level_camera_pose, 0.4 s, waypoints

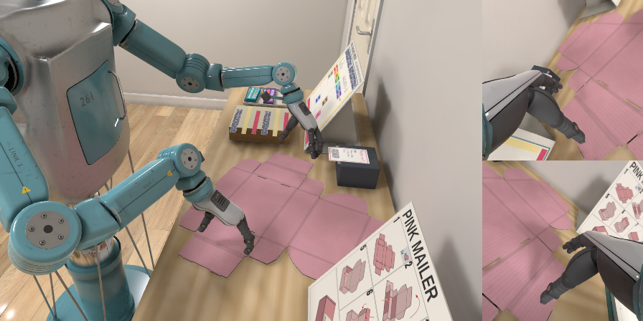R -34 629 627, -7 99 10, 92 10 -38, 96, tips 15 -12 123, 21 106 124, 4 106 125. L 177 608 988, -13 99 1, -78 -11 61, 96, tips 15 12 123, 21 -106 124, 4 -106 125. Base. Camera 1489, 0 56 83, 100 -1 0
R492657407493599510592510462096t500500500i500500500m500500500 L544652497487599501422489561096t500500500i500500500m500500500 B500500500

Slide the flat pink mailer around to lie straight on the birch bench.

R492659407493599510592510462096 L544659497487599501422490562096
